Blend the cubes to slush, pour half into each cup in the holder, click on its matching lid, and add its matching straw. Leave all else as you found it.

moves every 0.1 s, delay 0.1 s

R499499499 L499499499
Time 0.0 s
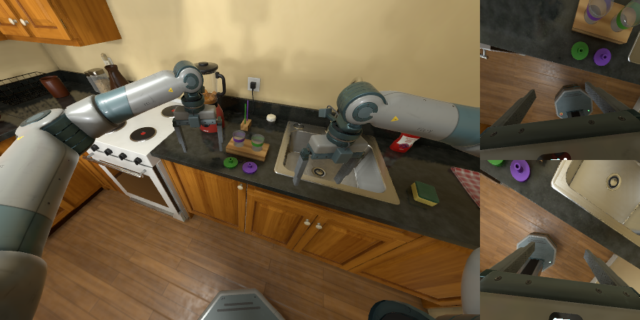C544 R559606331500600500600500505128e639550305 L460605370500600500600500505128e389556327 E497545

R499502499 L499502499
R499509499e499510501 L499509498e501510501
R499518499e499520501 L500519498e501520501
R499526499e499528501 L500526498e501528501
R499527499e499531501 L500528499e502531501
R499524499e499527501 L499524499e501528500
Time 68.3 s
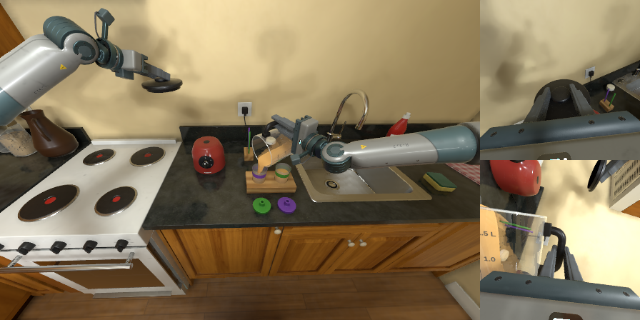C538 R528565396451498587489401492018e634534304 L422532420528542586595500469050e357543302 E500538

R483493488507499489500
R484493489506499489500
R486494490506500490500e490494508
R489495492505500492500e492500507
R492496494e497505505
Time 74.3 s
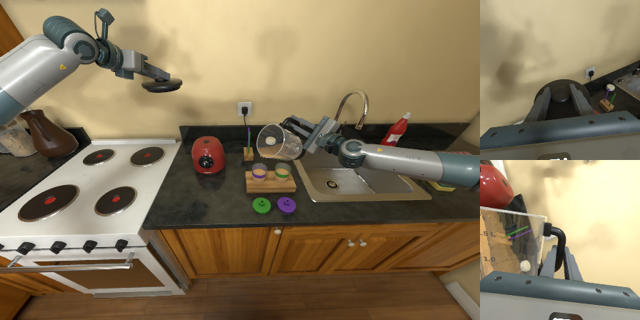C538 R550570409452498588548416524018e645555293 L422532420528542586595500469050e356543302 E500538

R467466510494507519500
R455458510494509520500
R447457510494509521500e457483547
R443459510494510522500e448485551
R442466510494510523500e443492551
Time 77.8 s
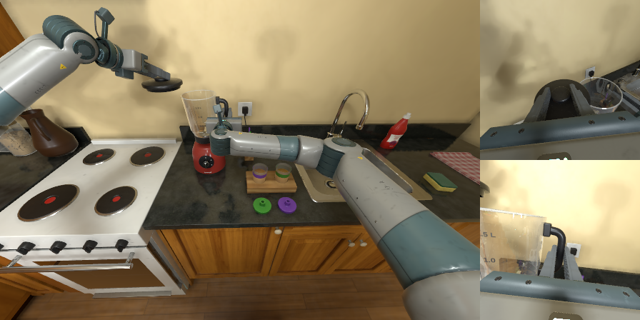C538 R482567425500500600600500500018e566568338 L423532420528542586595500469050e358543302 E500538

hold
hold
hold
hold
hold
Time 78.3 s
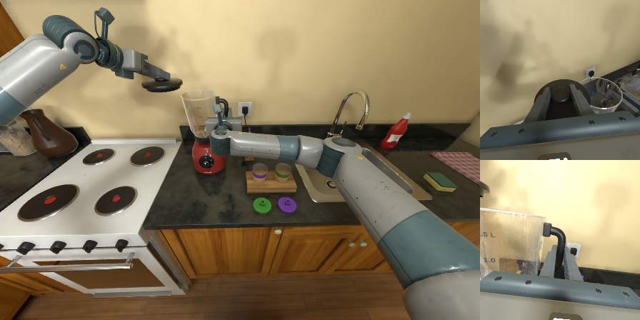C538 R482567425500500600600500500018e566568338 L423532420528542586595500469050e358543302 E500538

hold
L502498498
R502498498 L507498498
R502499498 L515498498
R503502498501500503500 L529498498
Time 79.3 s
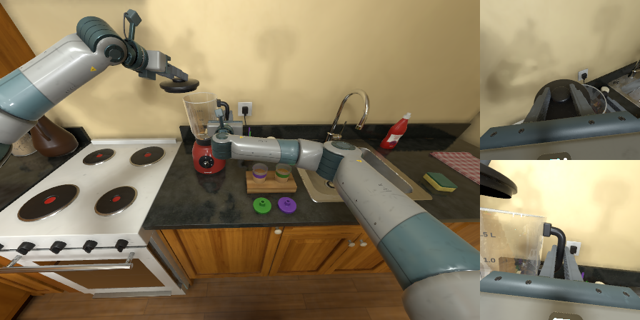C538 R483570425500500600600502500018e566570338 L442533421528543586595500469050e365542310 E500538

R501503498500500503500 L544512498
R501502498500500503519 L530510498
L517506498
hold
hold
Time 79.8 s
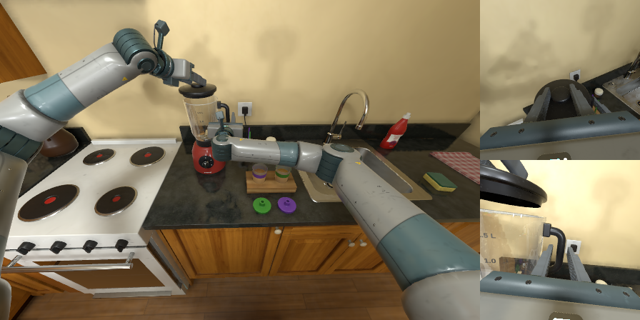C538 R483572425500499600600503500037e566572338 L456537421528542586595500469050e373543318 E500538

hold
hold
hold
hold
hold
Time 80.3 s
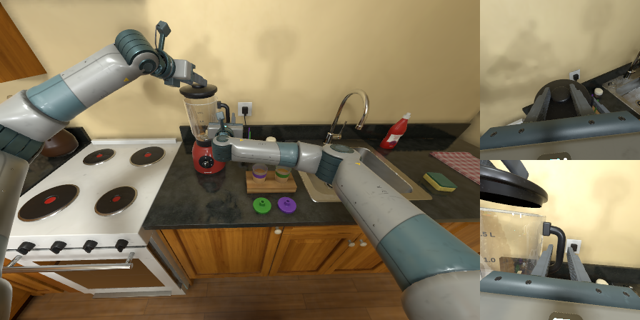C538 R483572425500500600600504500037e566573338 L456538421528542586595500469050e374543318 E500538

hold
R503500499 L502498499
L503498499
hold
hold
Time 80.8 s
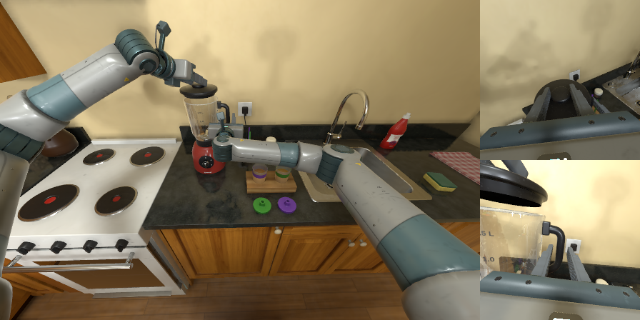C538 R484572425500500600600504500037e566573338 L456537421529542586595500469050e374543318 E500538

hold
hold
hold
hold
hold
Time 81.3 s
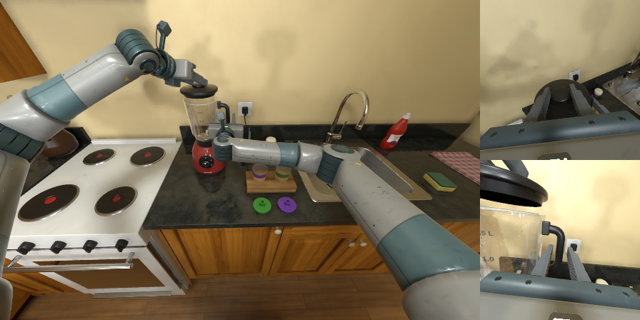C538 R484572425500500600600504500037e566573338 L457537421528542586595500469050e374543318 E500538

hold
hold
hold
hold
hold
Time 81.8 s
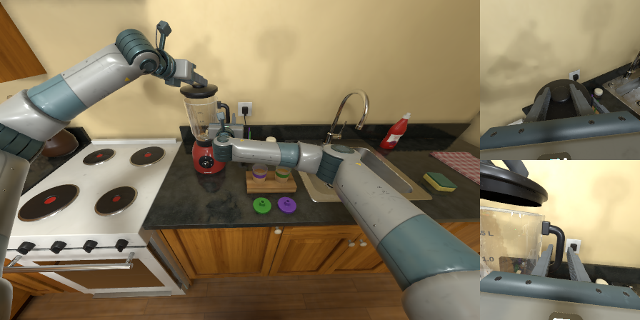C538 R484572425500500600600504500037e566573338 L457537421528542586595500469050e374543318 E500538

hold
hold
hold
hold
hold
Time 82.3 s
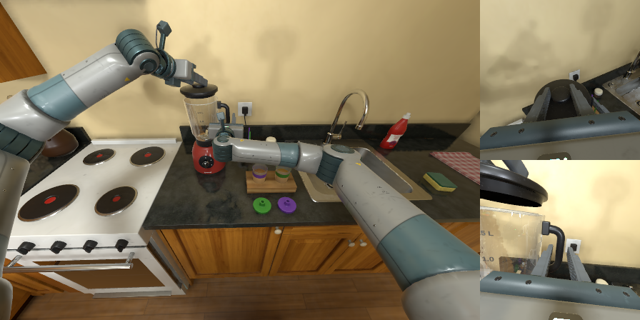C538 R484572425500500600600504500037e566573338 L457537421528542586595500469050e374543318 E500538

hold
hold
hold
hold
hold
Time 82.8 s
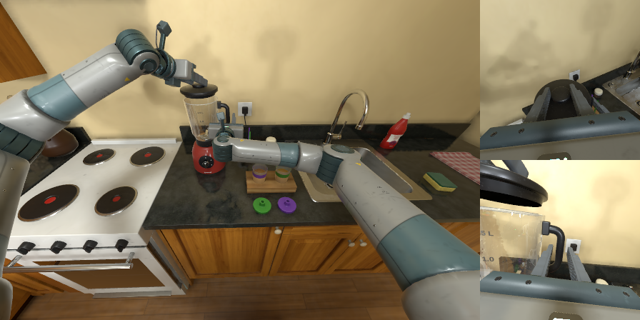C538 R484572425500500600600504500037e566573338 L457537421528542586595500469050e374543318 E500538

hold
hold
R502499493 L501500498
R502499486e502499500 L501503499
R502500474499500500500e506501499 L501508499
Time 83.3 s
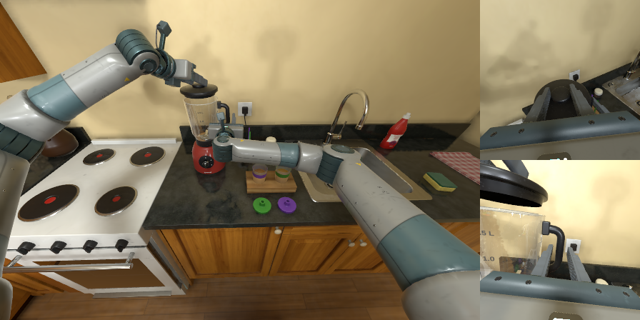C538 R484572425500500600600504500037e566573338 L457538421528542586595500469050e374543318 E500538

R503502464497500500510e508501499 L502512498
R506507456493499499500e513503498 L502515498
R510513452489498498500e516501498 L502515498
R514520453484497497500 L501512499
R517525456480496496500 L501509499
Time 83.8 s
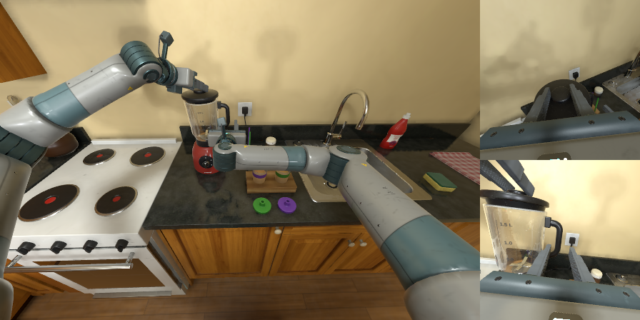C538 R485575410498508600600503502047e571573337 L457543421529542586595500469050e373546318 E500538

R519528458478495495500 L501506499
R519530460477495495500e523500495 L501504498500500500526
R519531460476495495500e522499495
R519531461476495495500e521498495
R519531462475495494500e520497496 L500498495
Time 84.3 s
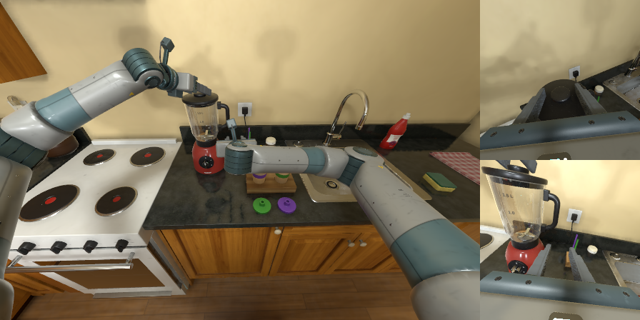C538 R492587394493537593600498508047e580574336 L456546421528542586595500469076e372548318 E500538

R520530463475495495500 L499495490
R520529464476495495500 L494490480
R520528464476495495500 L487485468
R520528464476495495500 L477484457499500501500
R520528466476495494500 L468485449498500501500
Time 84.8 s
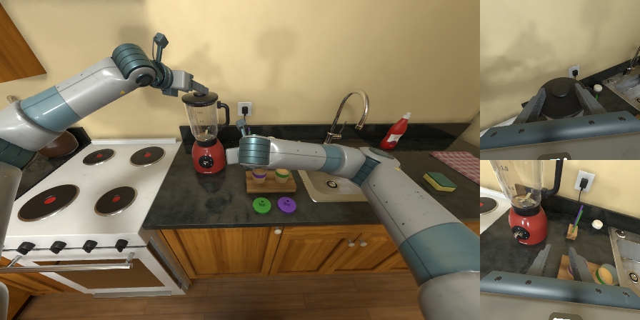C538 R500599380491566575598495517047e587573333 L454543415528542586595500469076e369546315 E500538

R519528467476495495500 L459490446496500502500
R520528469476495495500 L453495446495500502500
R520528470476495495500e515501494 L453498450495500502500
R520527471476495495500e514495495 L457500455495500502500
R521526472476495494500e513487497 L467499466496500501500
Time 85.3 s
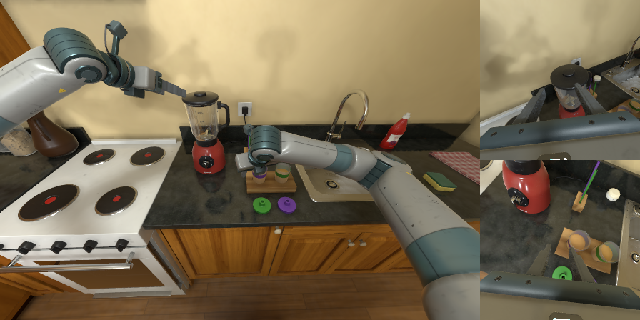C538 R507611368492587549597495525047e594575331 L437540395527547584595500469076e355544300 E500538

R521526472476495495500e511490497 L477499476
R522525473476496495500 L488499486
R521524474476496495500
R519522476478496496500e506501497 L499500497499500501500
R517519479480496496500e504494499
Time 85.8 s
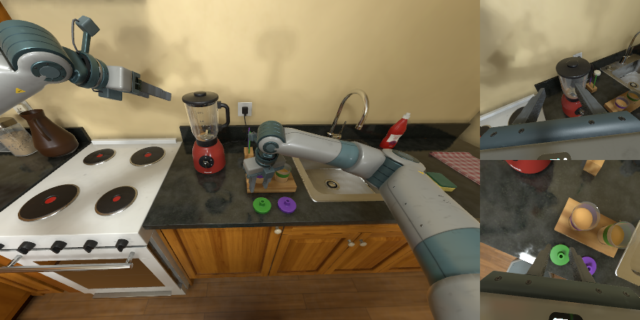C538 R515621357497598518594497533047e599572330 L429540387527549583595500469076e347544290 E500538

R513513484485497497500e503491500
R509508489490498498500 L501499498
R505504493494499499500
hold
R502501498
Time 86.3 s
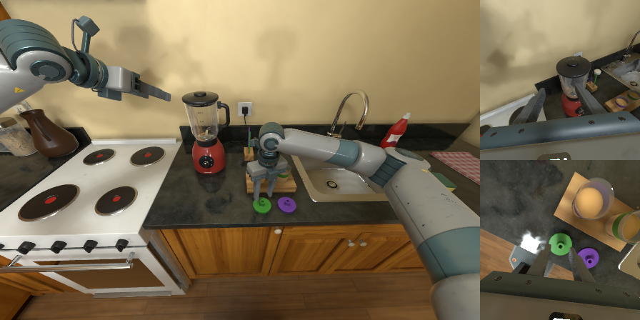C538 R519626352500600500593500536047e601570329 L429540387527550582595500469076e347544290 E500538

hold
hold
hold
R501502499
R501506499
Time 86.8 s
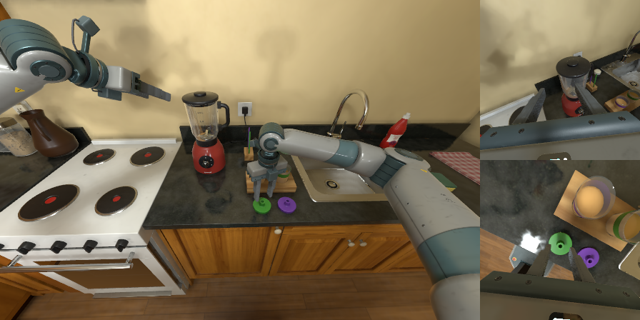C538 R519626352500600500593500537047e601570329 L429540387527550582595500469076e347544290 E500538

R501514499
R501520498
R501524498
R501524498
R501519499
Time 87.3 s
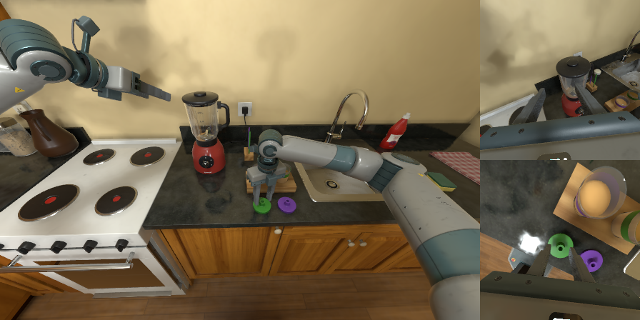C538 R519633352500600500593500536047e601574329 L429540387527550582595500469076e347544290 E500538

R501514499
hold
hold
hold
R501500499500500500460
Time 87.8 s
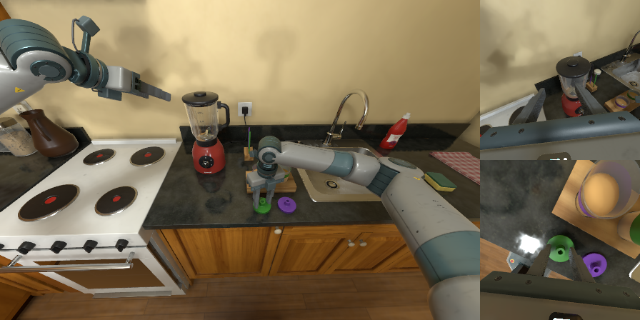C538 R519638352500600500593500536047e601577328 L429540387527550582595500469076e347544290 E500538

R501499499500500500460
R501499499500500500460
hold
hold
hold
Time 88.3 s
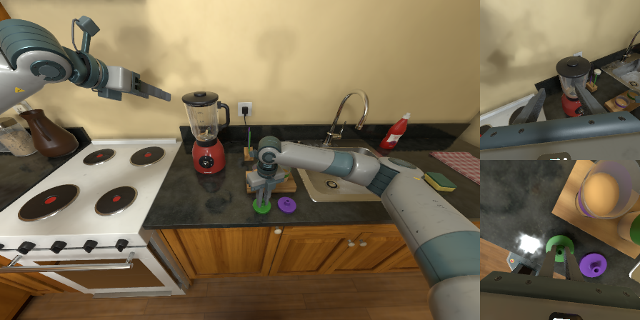C538 R520638352500600500593500536020e601577328 L429540387527550582595500469076e347544290 E500538

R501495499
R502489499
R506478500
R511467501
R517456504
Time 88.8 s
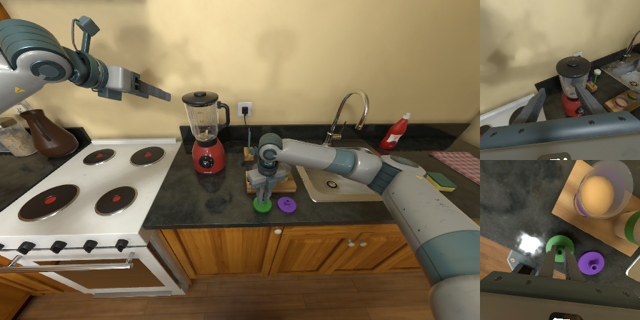C538 R520634352500600500593500536020e601576328 L429540387527550582595500469076e347544290 E500538

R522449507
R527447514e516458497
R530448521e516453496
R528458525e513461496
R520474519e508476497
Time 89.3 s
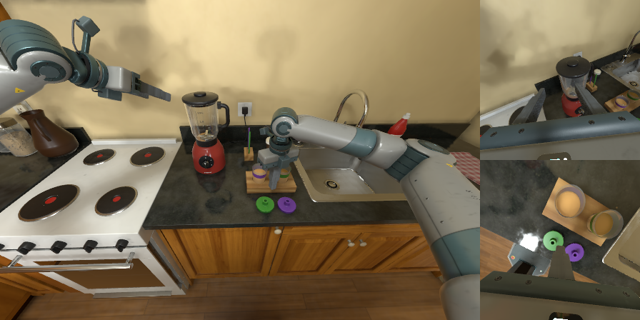C538 R529615358500600500593500536000e607563327 L429540387527550582595500469076e347544290 E500538

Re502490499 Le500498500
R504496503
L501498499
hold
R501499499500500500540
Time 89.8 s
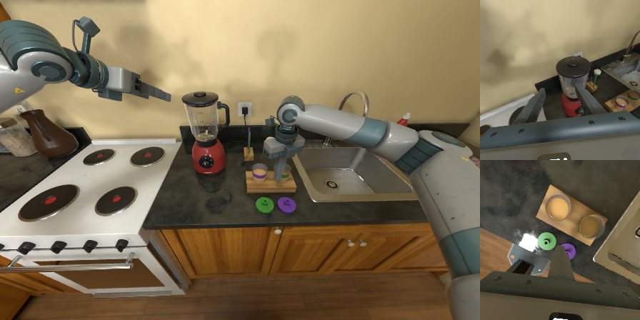C538 R533610361500600500593500537000e609557326 L429540387527550582595500469076e347544290 E500538

R499502498500500500540 L501499499
R497506496500500500533
R491514491
R486524486
R481531482
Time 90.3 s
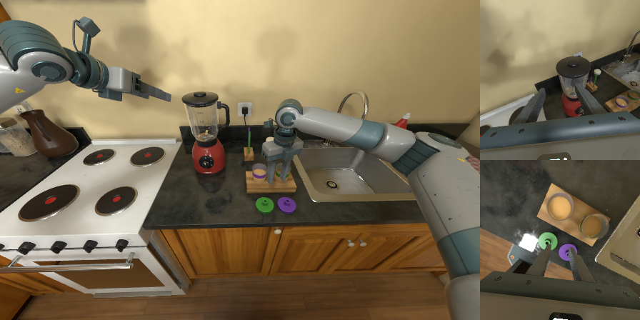C538 R531613360500600500593500536046e609558327 L429540387527550582595500469076e347544290 E500538

R478536480
R480532482
R485524486
R492514491
R496507494
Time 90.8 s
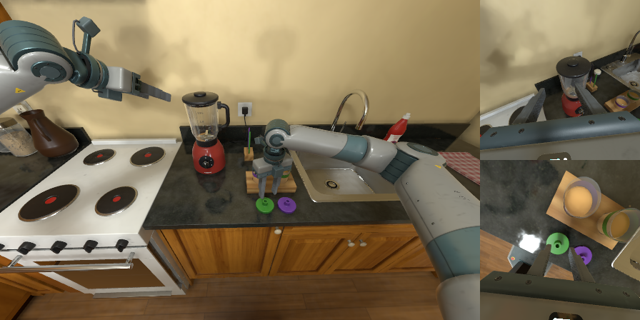C538 R524625354500600500593500537046e605565328 L429540387527550582595500469076e347544290 E500538

hold
hold
R500500499
hold
hold
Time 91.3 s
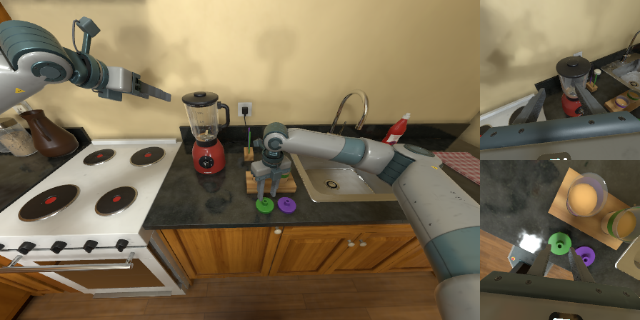C538 R523627353500600500593500536046e604567328 L429540387527550582595500469076e347544290 E500538

hold
R501502498
R501506498
R501514498
R500520499
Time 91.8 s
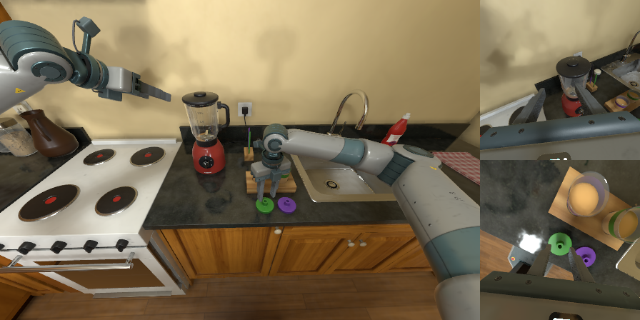C538 R523628353500600500593500536046e604567328 L429540387527550582595500469076e347544290 E500538

R500524499
R500524499
R501519498
R501513499
R501507499
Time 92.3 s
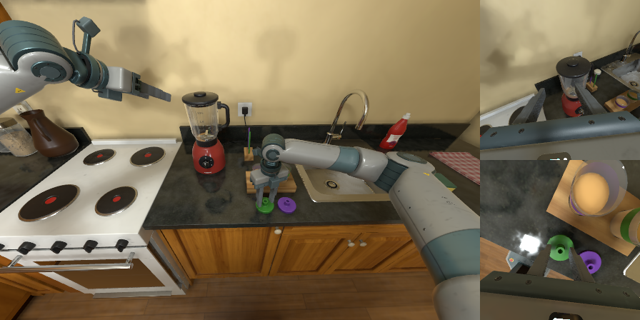C538 R523637353500600499593500537046e604572328 L429540387527550582595500469076e347544290 E500538

hold
hold
R501499499501500500460
R501499499501500500460
R501499499501500500460
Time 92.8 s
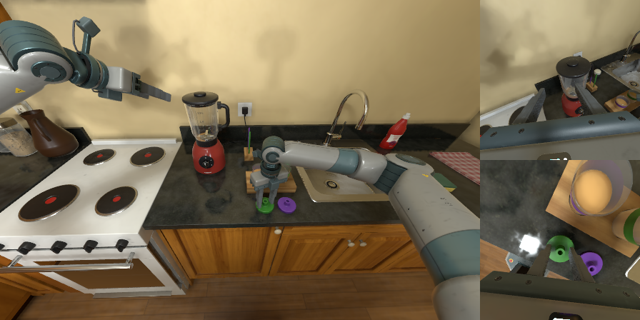C538 R523638353500600500593500537031e604574327 L429540387527550582595500469076e347544290 E500538

R501499499500500500481
hold
hold
hold
hold
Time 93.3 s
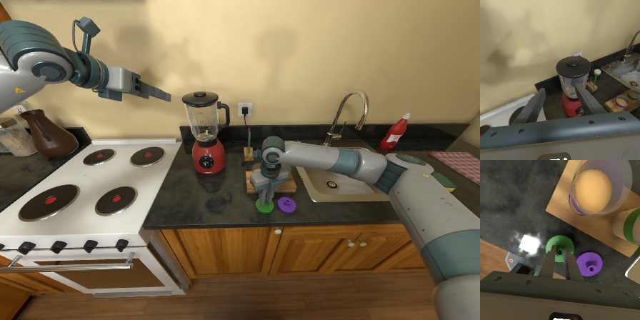C538 R523638353500600500593500537020e604574327 L429540387527550582595500469076e347544290 E500538

hold
R501494499
R501488499
R502475501e502484502
R503464503e501478503
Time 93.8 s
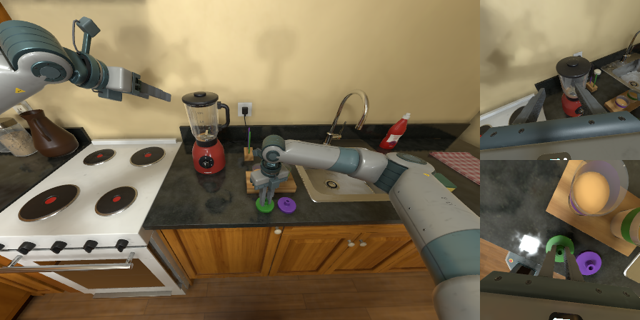C538 R523636353500600500593500536020e604573327 L429540387527550582595500469076e347544290 E500538

R505451506e503469503
R508442509
R512440514
R516442520
R523451529
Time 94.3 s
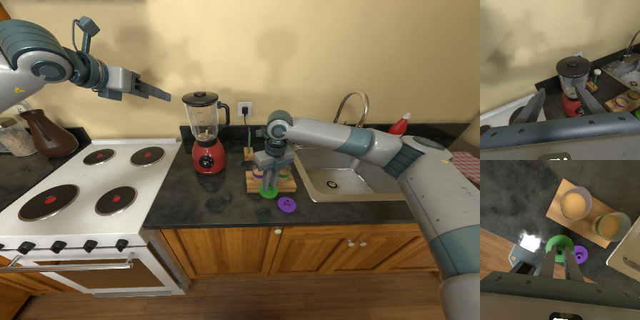C538 R525616357500600500593500537020e605561329 L429540387527550582595500469076e347543290 E500538

R529461537
R534475544
R537486548
R535495547
R532500542
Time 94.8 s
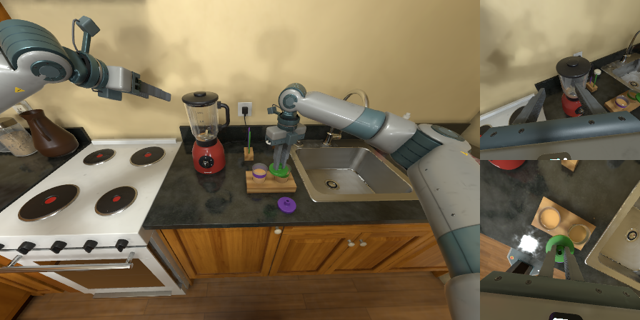C538 R537604373500600499593500537020e607553328 L429540387527550582595500469076e347543290 E500538

R525502532
R518502521
R510501511
hold
hold
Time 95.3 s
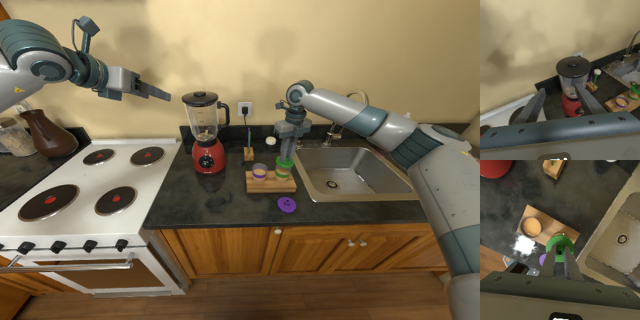C538 R545604384500600500593500537020e607553327 L429540387527550582595500469076e347543290 E500538

hold
hold
hold
hold
R500499499
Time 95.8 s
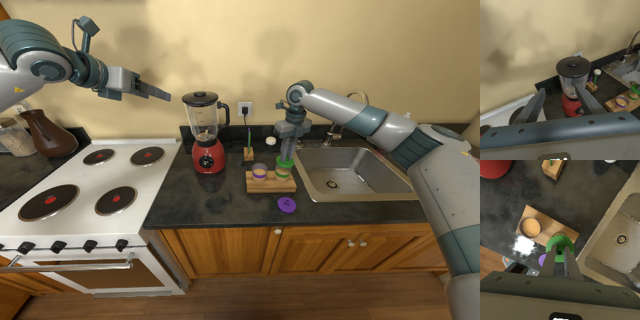C538 R545605384500600500593500537020e607553327 L429540387527550582595500469076e347543290 E500538

hold
hold
hold
hold
hold
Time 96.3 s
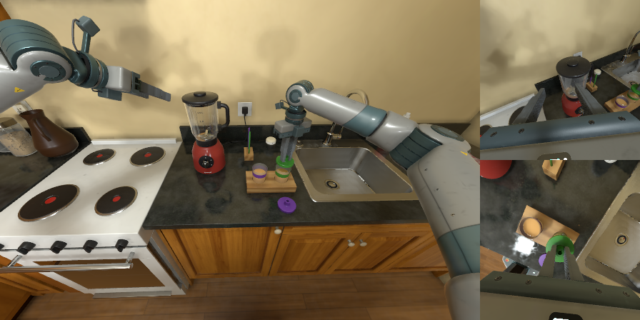C538 R545605384500600500593500537020e607553328 L429540387527550582595500469076e347543290 E500538

hold
hold
R500501499
R500504499
R500508499
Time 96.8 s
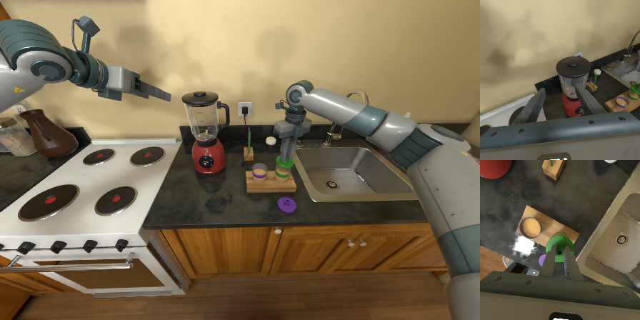C538 R545605384500600500593500537020e607553328 L429540387527550582595500469076e347543290 E500538

R501512499
R501515498
R501517498e499507501
R501516498
R501515499
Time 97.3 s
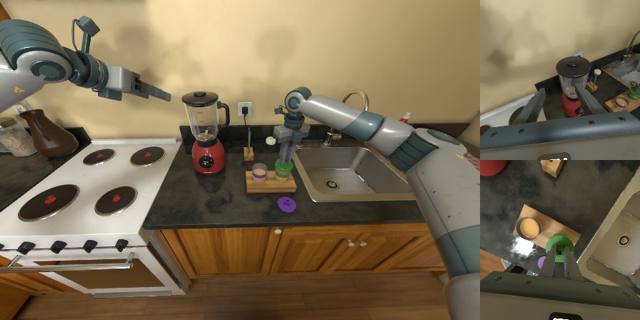C538 R545610384500600500593500536020e607556327 L429540387527550582595500469076e347543290 E500538

R500514499
R500513499
R500512499
R501512499
R501513499
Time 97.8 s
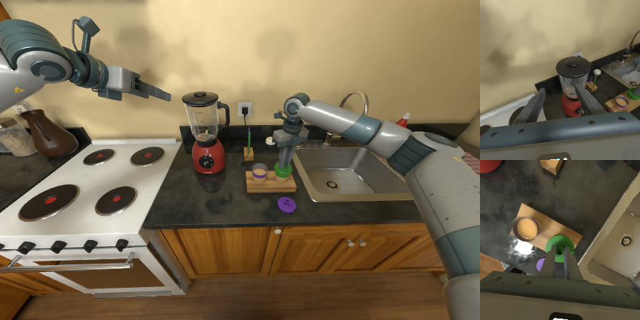C538 R545614385500600500593500536020e607558328 L429540387527550582595500469076e347544290 E500538

R501514499
R501513499
R501511499
R501508499
R501504499
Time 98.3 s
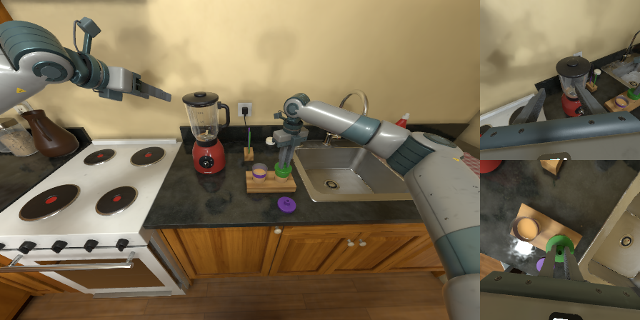C537 R545614385500600500593500537020e607558328 L429540388527550582595500469076e347544291 E500538

R501500499
R501497499
R501495499
hold
R500494498
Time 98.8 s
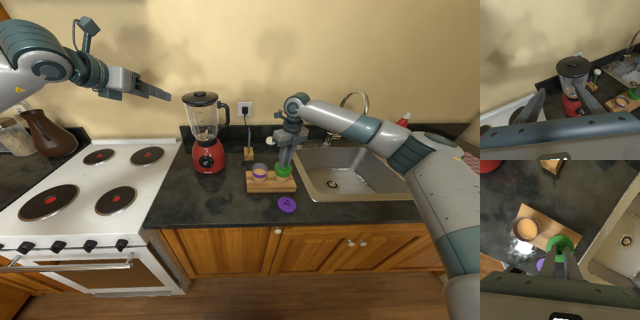C538 R545614384500600500593500537020e607558327 L429540387527550582595500469076e347543290 E500538

hold
R500496498
hold
hold
R501499499
